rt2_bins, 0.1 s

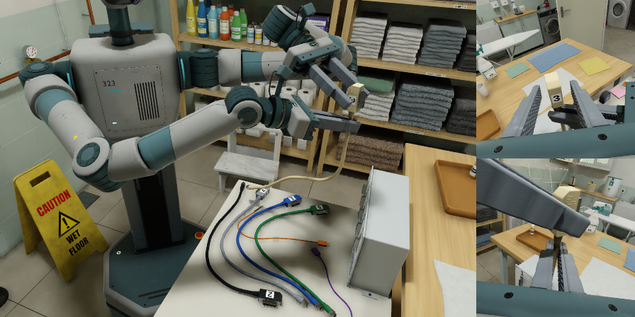R 568 475 427, 11 96 -25, 99 -10 4, 8. L 565 467 492, 85 35 -40, 38 -93 -2, 50. Camera 1144 30 821, -77 24 -59, 29 96 1

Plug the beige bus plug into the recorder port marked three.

0 128 128 128 128 128 128 255 128 128 128 128 128 128 155
